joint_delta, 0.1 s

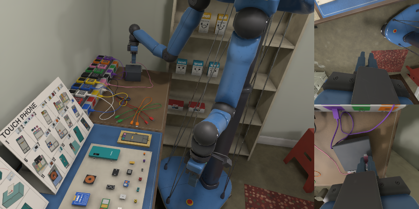R joints 57 16 94 0 -110 -45, 324 -592 112, 0 0 -100, -21 -98 0, 11. L joints 46 2 113 0 -115 -92, 324 467 113, 0 0 -100, -72 -70 0, 13. Torso joints 786. Base. Camera 656 936 792, -28 -78 -55, -96 28 8

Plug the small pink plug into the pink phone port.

R451461555500483544489 L500500499500500500500 B500500500
